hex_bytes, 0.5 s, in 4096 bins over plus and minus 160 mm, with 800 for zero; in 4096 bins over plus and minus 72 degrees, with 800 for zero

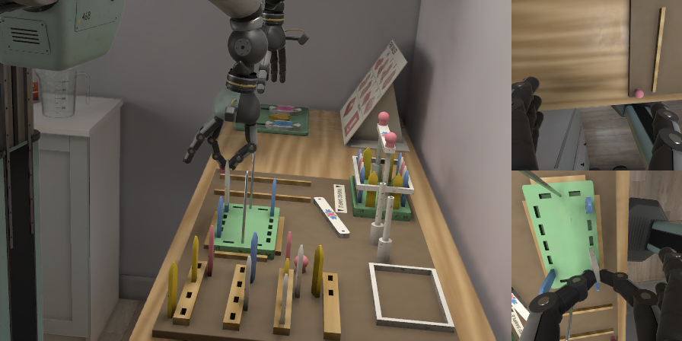R -24 467 1433, -10 99 0, -99 -10 8, 0, tips 0 -9 145, 23 78 145, 0 9 147, -23 80 144. L 58 403 1909, 0 100 0, -24 0 -97, 126, tips 0 76 145, 23 -74 147, 0 -74 147, -23 -74 147. Base. Camera 631, 2 32 95, 100 -7 0

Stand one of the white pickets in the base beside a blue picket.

728816940800800800FFF8008008008008008008008008008008008007FE8007FF800800800000800800800800800800800800800800800800800800800
